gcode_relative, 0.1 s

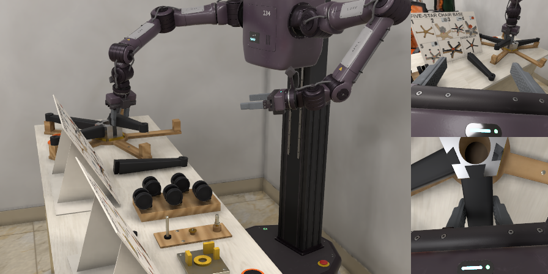R 556 -351 100, 0 -23 -97, -100 -4 1, 41. L 380 242 279, 61 -78 -15, -79 -61 -2, 110. Base. Camera 1484 1619 735, -53 -79 -31, -83 56 0

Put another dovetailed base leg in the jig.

T1 G91 G1 X-0.5 Y0.5 Z-2.4 A0.0 B0.0 C0.0 S29.1
